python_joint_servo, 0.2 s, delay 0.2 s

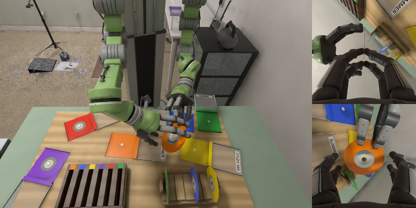R joints 15 -2 82 30 90 -124 -19, 590 -146 184, 23 68 -70, 40 59 70, 123, tips 19 -69 147, 18 69 147, -18 69 147, -18 -69 147. L joints -28 -20 41 96 27 -52 -41, 556 -105 186, 75 -59 -30, 25 67 -70, 0, tips 18 6 146, 18 -6 146, -18 -6 146, -18 6 146. Torso joints 654. Base. Camera 832 -315 662, -61 28 -75, 38 93 4
right.servo_j([0.257, -0.043, 1.425, 0.518, 1.572, -2.173, -0.332])
right.gripper.move(0.123)
right.move_thumb(0.019, -0.069, 0.147)
right.move_index(0.018, 0.069, 0.147)
right.move_middle(-0.018, 0.069, 0.147)
right.move_ring(-0.018, -0.069, 0.147)
left.servo_j([-0.493, -0.348, 0.707, 1.676, 0.474, -0.912, -0.723])
left.gripper.move(0.000)
left.move_thumb(0.018, 0.006, 0.146)
left.move_index(0.018, -0.006, 0.146)
left.move_middle(-0.018, -0.006, 0.146)
left.move_ring(-0.018, 0.006, 0.146)
torso.move(0.654)
base.move(0.000, 0.000, 0.000)

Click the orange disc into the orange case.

right.servo_j([0.240, -0.043, 1.392, 0.530, 1.551, -2.129, -0.360])
right.gripper.move(0.112)
right.move_thumb(0.019, -0.063, 0.147)
right.move_index(0.018, 0.065, 0.147)
right.move_middle(-0.018, 0.066, 0.147)
right.move_ring(-0.018, -0.065, 0.147)
left.move_thumb(0.018, -0.003, 0.142)
left.move_index(0.018, 0.008, 0.139)
left.move_middle(-0.018, 0.010, 0.137)
left.move_ring(-0.018, -0.010, 0.139)
